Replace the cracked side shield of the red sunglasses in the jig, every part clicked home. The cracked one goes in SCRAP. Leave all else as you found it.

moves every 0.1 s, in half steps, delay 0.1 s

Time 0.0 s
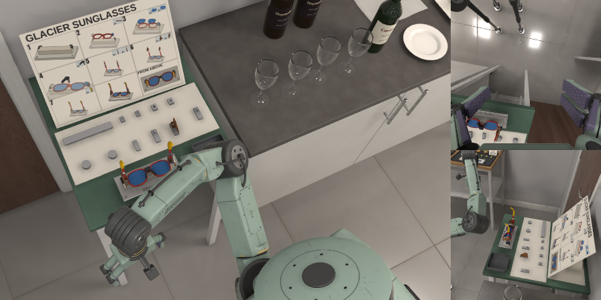C563 R470806329500600500421500439120e521789390

hold
R500494500
R500482500e500482500
R500466500e500464500
R500454500e500454500
R500448500e498452496
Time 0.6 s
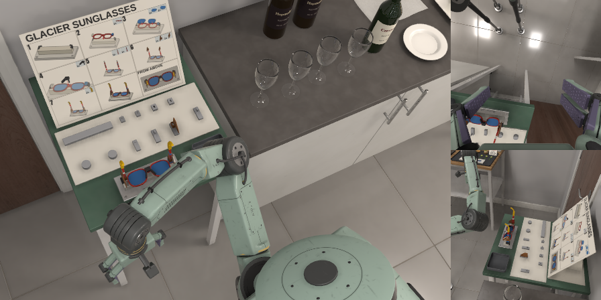C563 R470801329500600500421500439120e521785390

R500452500e499454498
R500456500e500456500
R500456500e500456500
R500464500e501460502
R500480500e500472504
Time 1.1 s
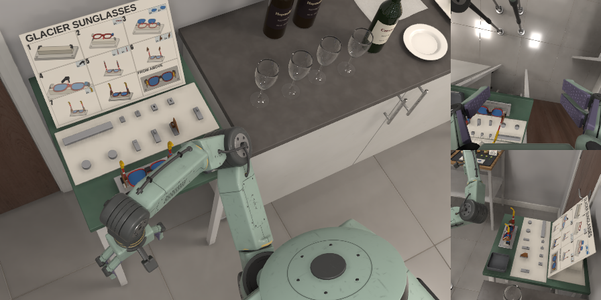C563 R470788329500600500421500439120e521772389

R500494500
hold
hold
hold
hold
R505502515500500500460
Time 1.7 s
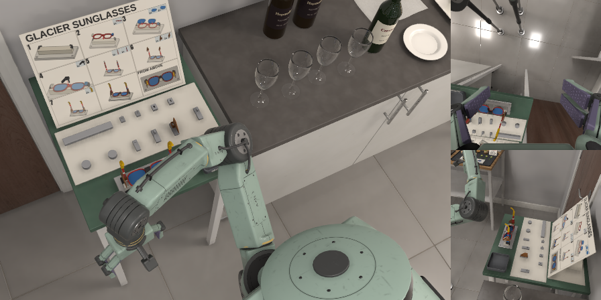C563 R470786329500600500421500439120e521768390

R510508533500502500460e532508515
R518514558500504500460e558510523
R527518576500506500460e576516527
R533520589500506500460e587520526
R535522594500506500460e591520522
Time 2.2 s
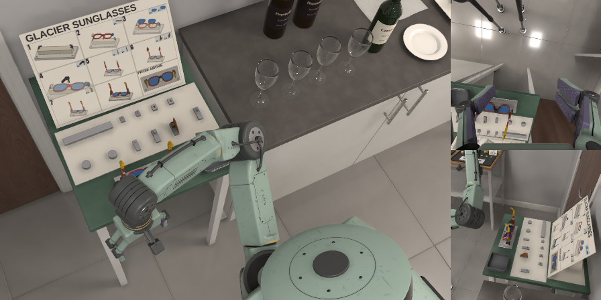C563 R474789340500600500419500441102e532771395

R538522590500506500460e590520516
R540524590502506499460e588520510
R539526592502506499460e587518504
R537526593502506499462e593502490
R535528592500506500500e591488477
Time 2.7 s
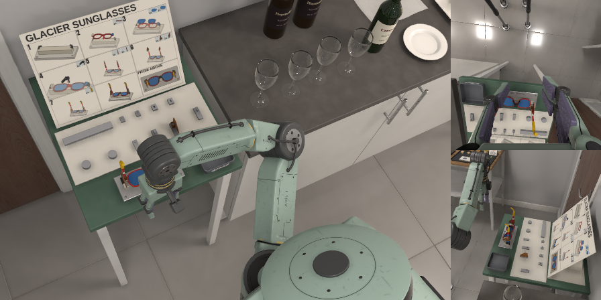C563 R485795366500600500416499445057e557777399

R531528594500506500500e581484473
R518530596502506499500e554492482
R508532597502508499500e525510497
R493532595e502520508
R481530588503506501500
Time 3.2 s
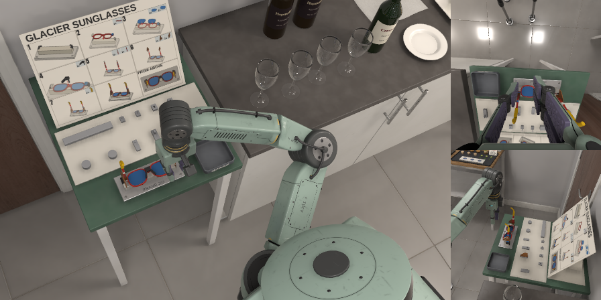C563 R491804392500600499413500451028e575777395

R475524571503506501500
R474518555
R477514540502502499500
R484510526
R490504512
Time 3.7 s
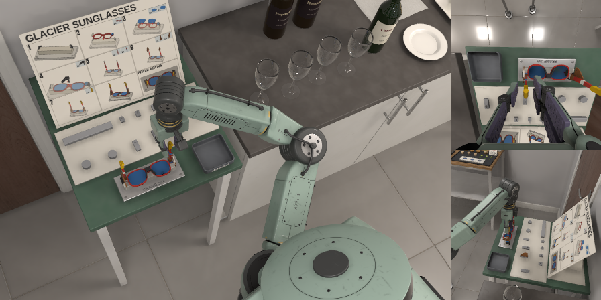C563 R486810410500600499411500454028e569781398

R497500504501502502500
hold
hold
hold
R500498500500500500472
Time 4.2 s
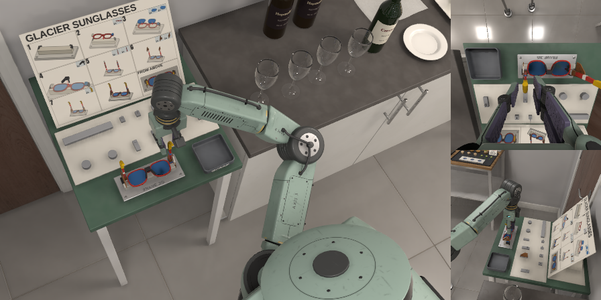C563 R485810412500600500411500455028e568782398

hold
hold
hold
hold
hold
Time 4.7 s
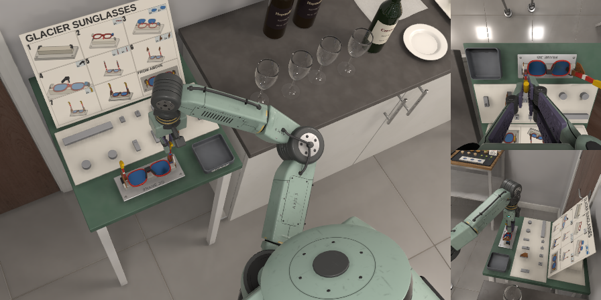C563 R485810412500600500411500455008e568782398

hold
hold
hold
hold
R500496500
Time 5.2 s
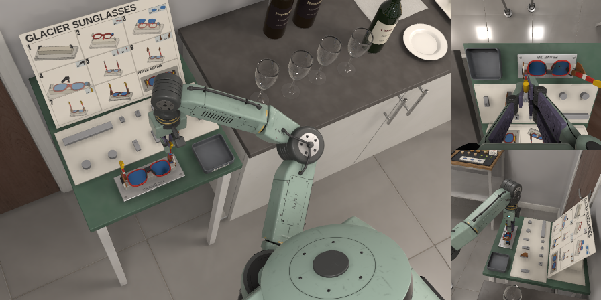C563 R485810412500600500411500455007e568781398

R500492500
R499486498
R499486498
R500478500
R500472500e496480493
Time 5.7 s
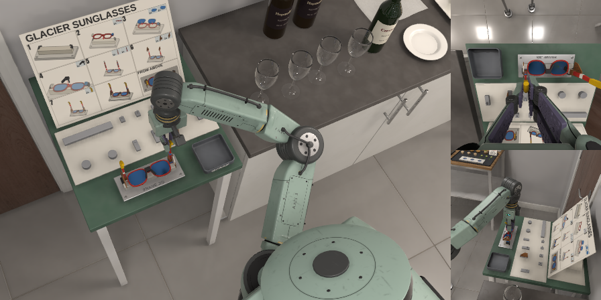C563 R485807411500600500411500455008e568780398

R500470500
R500478500
R500488500
hold
hold
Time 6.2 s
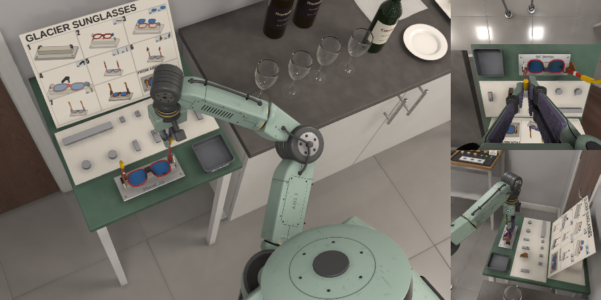C563 R485802411500600500411500455007e567777397

hold
R491500513
R482502531
R468514554
R459528570e453512512
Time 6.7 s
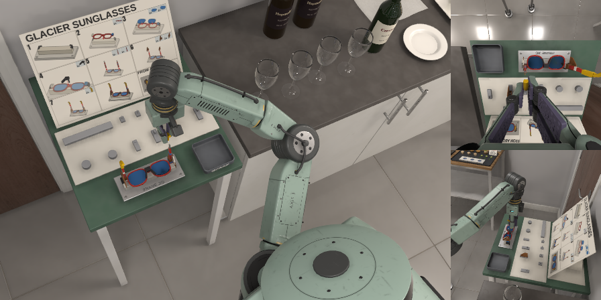C563 R482802416500600499411500455007e564777397

R450538579e444514512
R447544582e435518512
R446548580e434524510
R448552579e430526508
R449554577e428526504
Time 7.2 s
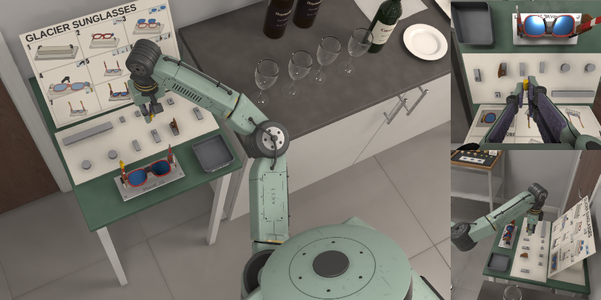C563 R469813437500600498411499455007e547782401

R453554572
R460552560
R472546543504498500500
R484536526
R492524511
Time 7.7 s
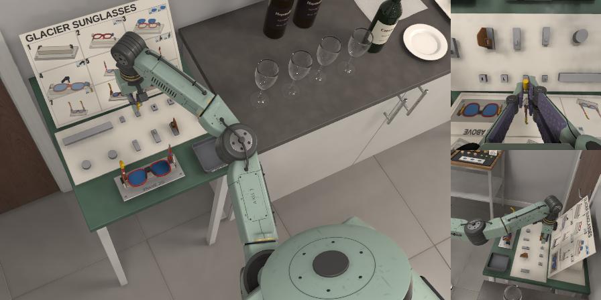C563 R459827453501600499411500454007e529789401

R497512504
R501504502
hold
hold
hold
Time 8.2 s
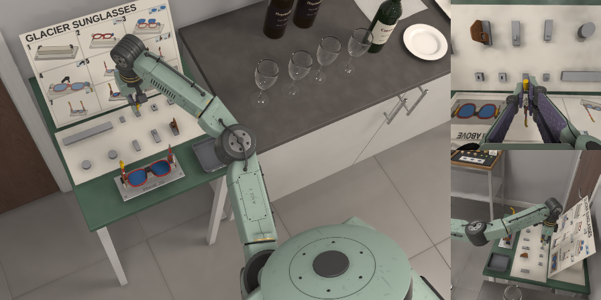C563 R458829454500600500411500454007e528791401

R500504500
R501508502
R501512502
R500512500
R500512500
R500512500
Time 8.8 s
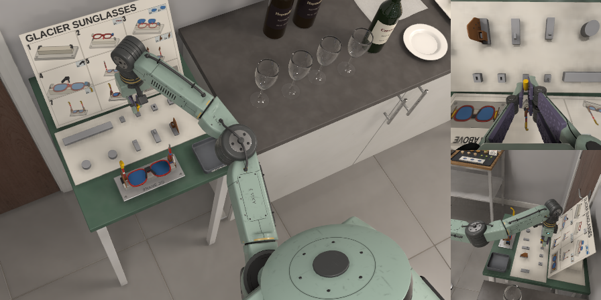C563 R458831454500600500411500454007e529792402

R500512500
R500512500
R500512500
R500508500
R500504500
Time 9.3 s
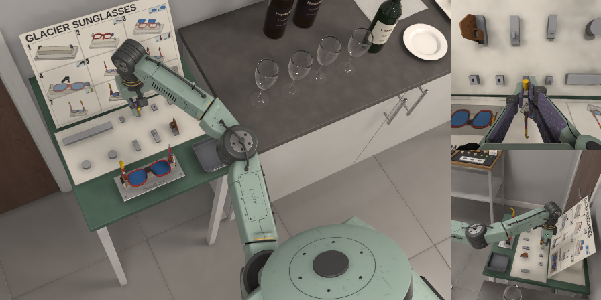C563 R458835454500600500411500454007e530794403

hold
hold
R500502500498500501521
hold
R500500500500500500500
hold
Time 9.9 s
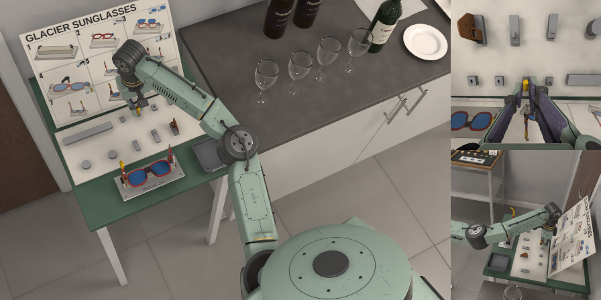C563 R458835454500600500411500454015e530795403

hold
hold
hold
hold
R505490488e513486500
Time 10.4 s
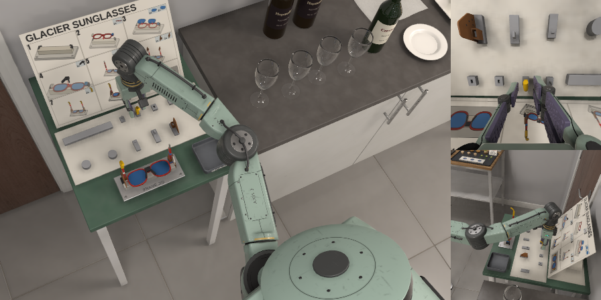C563 R458835454500600500411500454028e530795403

R513478476
R525464456
R534456438
R542458428
R550466420e581484498
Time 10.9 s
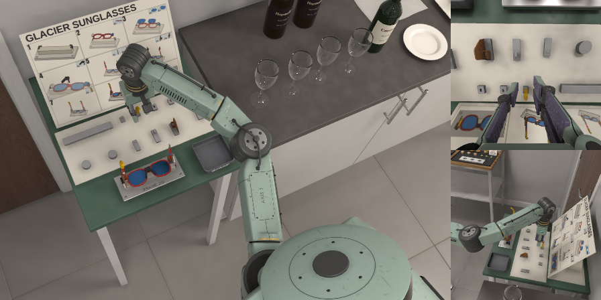C563 R463828445500600501411500454028e540790403

R556482414e582484495
R558496415e581494493
R557508421e581490487
R552518425e573480482
R544520436e561488483
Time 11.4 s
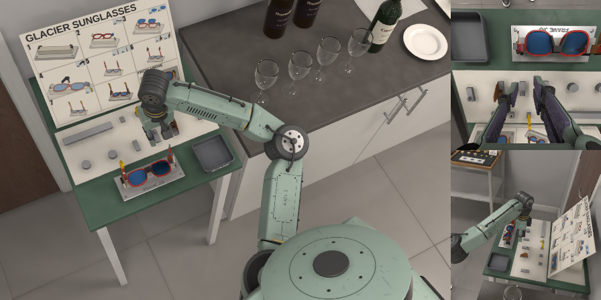C563 R478825423500600501411500454028e563787401

R535520449e544502489
R523516466e528504493
R514510478
R505502488
hold
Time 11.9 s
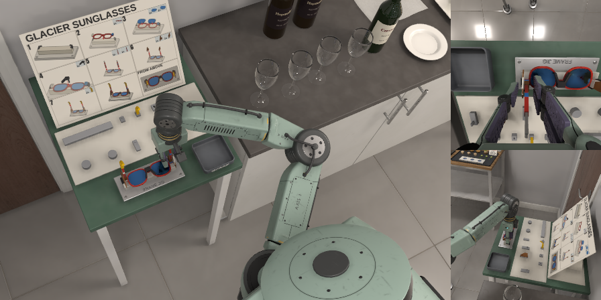C563 R486829410500600500411500454028e574785398

hold
R500502500500500500472
hold
hold
hold
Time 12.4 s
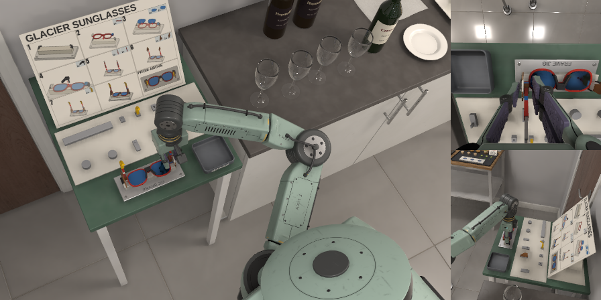C563 R486829410500600500411500454020e574786398

hold
hold
hold
hold
hold
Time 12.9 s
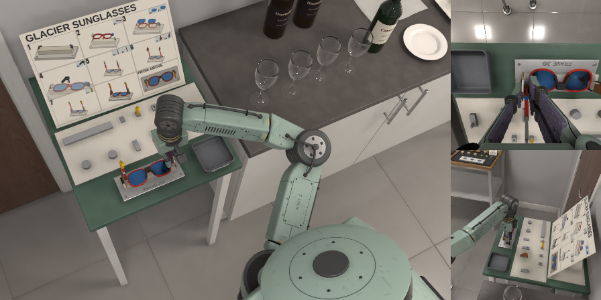C563 R486829410500600500411500454011e574786398

hold
R498496501
R498494501
R498490501
R500492500
R500490500
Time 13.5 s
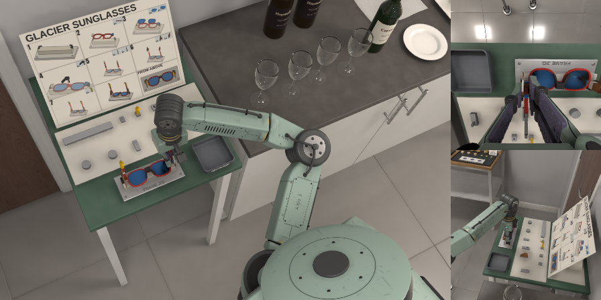C563 R486828410500600500411500454010e574785398

R500486500
R500478500
R500464500
R500444500
R500430500e488462488
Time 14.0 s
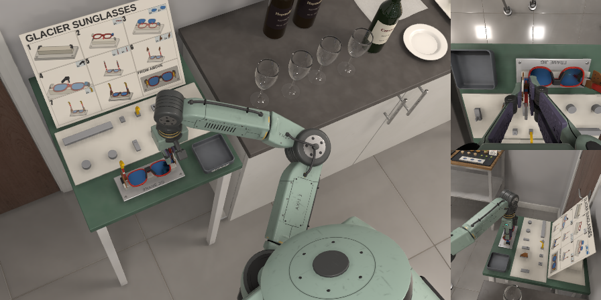C563 R486823410500600500411500454010e573783398

R500422500
R500426500
R498442501
R500464500
R500484500
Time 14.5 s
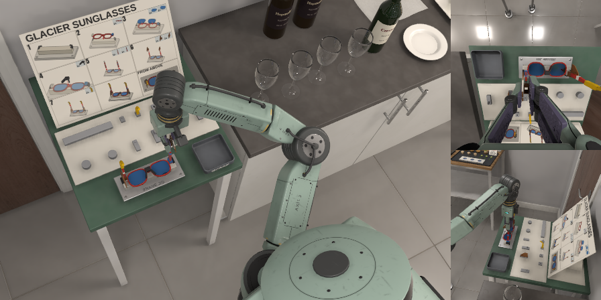C563 R486804410500600500411500454010e570774395

R500494500
hold
hold
R514500506
R531502514
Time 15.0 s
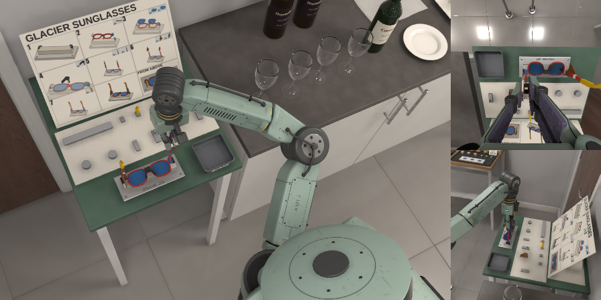C563 R486801410500600500411500454010e569773395

R555518522e549514491
R572536529e566526490
R576554532e569538490
R573568531e570542488
R564576526e566522476
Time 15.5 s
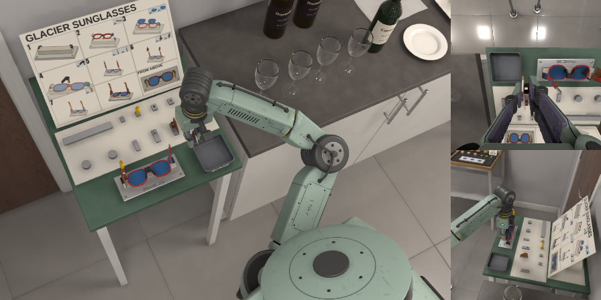C563 R503811417500600500411500454010e583779393

R559578524e561520474
R546570517e546530484
R530558512e530530492
R517542507
R508526503
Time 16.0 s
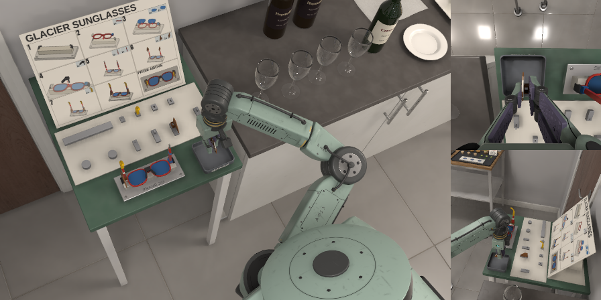C563 R515829422500600500411500454010e597787388

R502512499
hold
hold
hold
R498512501
R498524501
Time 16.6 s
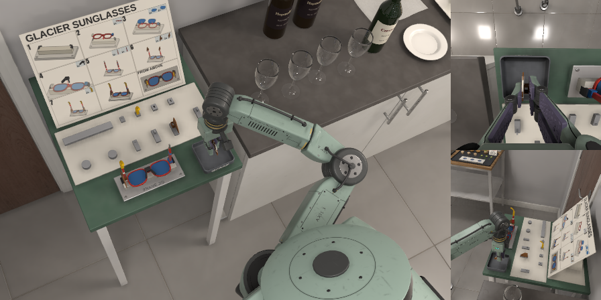C563 R516832422500600500411500454010e598789388

R500532500
R500532500
R500526500
R500518500
hold
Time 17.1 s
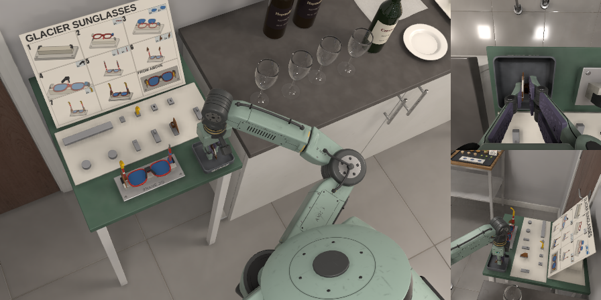C563 R516839422500600500411500454010e599793389

R500502500
hold
hold
R500500500500500500517
hold
hold
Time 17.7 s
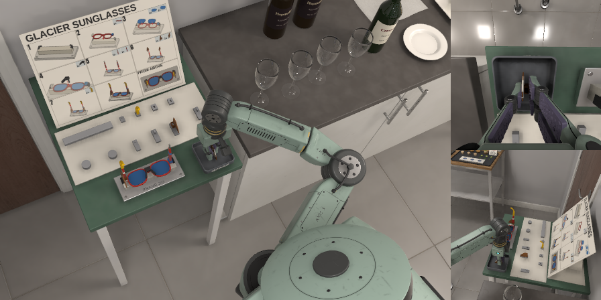C563 R516840422500600500411500454012e599794389

hold
hold
hold
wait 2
R500482500e498484496
R498462501
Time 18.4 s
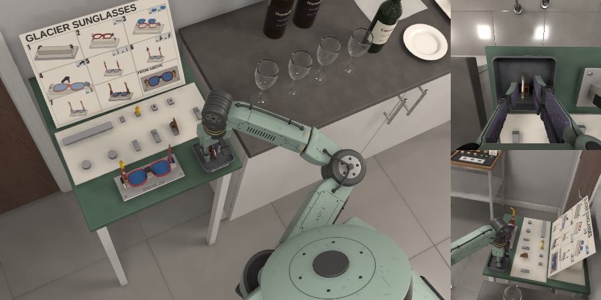C563 R516840422500600500411500454028e599794389

R488436508
R474422520
R448436535e438462524
R426462550e417472535
R417490557e408488539
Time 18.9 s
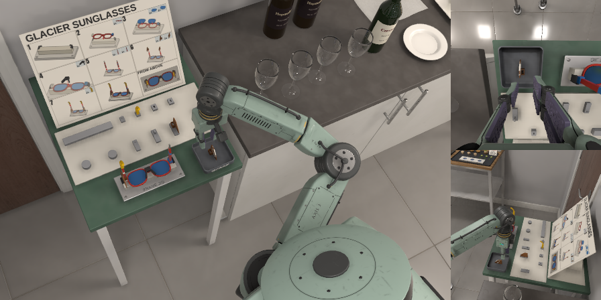C563 R510824426500600500411500454028e590785391

R415508558e409500536
R426518550e422506527
R442520540
R461516528
R476510519
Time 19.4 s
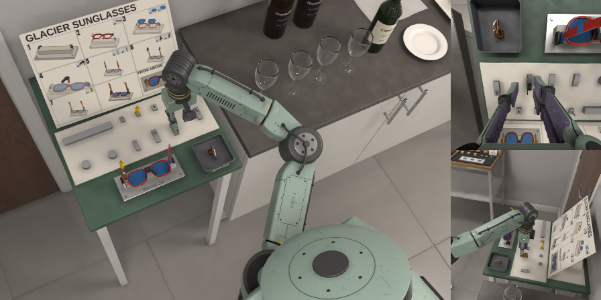C563 R490825440500600499411500454028e568785400

R487506509
hold
hold
hold
R501512502
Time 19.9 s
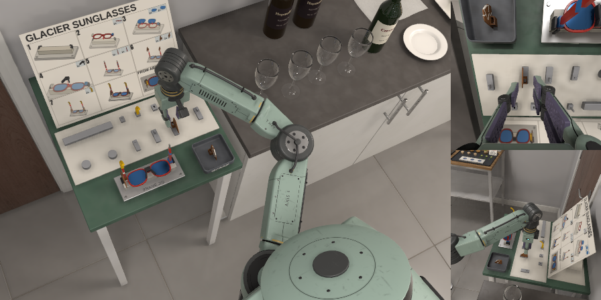C563 R486826442500600500411500454028e564786401

R503526501
R503540501
R501544502e508514503
R501536502e505510502
R500522500
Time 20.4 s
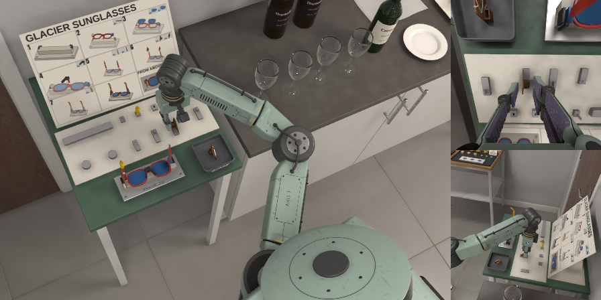C563 R487834442500600500411500454028e566789402

R500510500
hold
hold
R500500500500500500472
hold
hold
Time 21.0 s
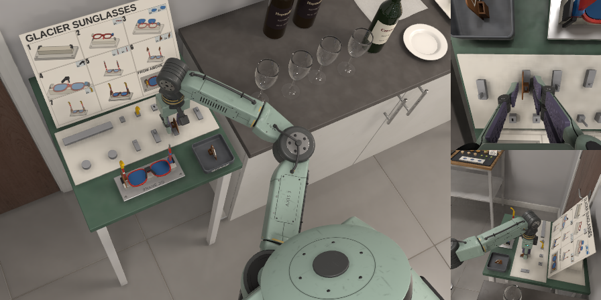C563 R487837442500600500411500454027e566791402

hold
hold
hold
hold
hold
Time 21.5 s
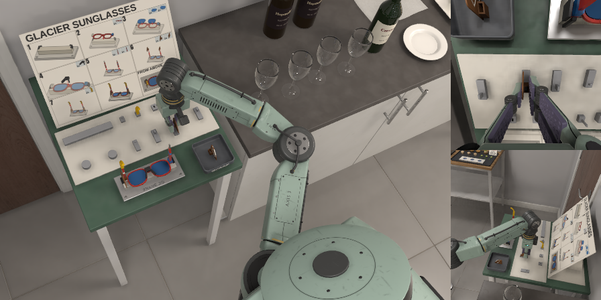C563 R487837442500600500411500454011e566791402

hold
hold
R500494500
R500486500
R500476500
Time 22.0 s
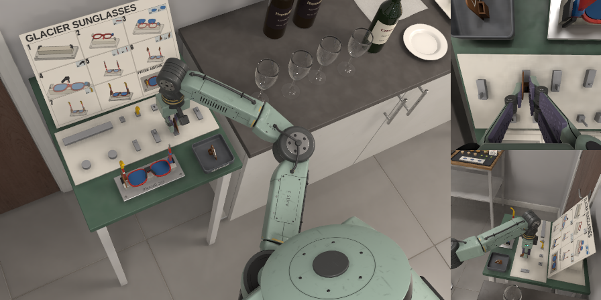C563 R487837442500600500411500454010e566790402

R501468497
R499454494
R497440486
R497428466e498460487
R496426446e503454483
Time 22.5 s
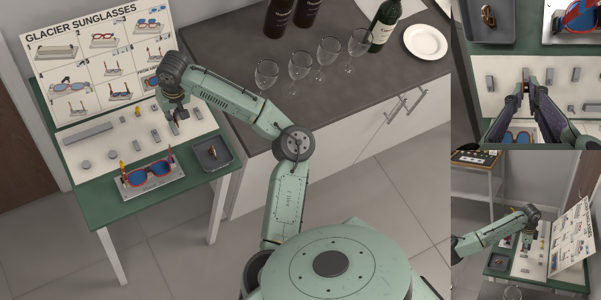C563 R486826441500600500411500454010e565786401

R494426434e506456481
R496434428e505464484
R496442424e507466483
R497452426e507470483
R498466434e509478487
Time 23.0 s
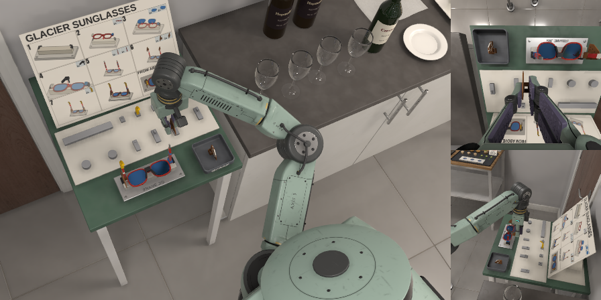C563 R485807423500600501411500454010e567775396

R503482447e511486490
R506498463
R505506478
R502508490
R501504497
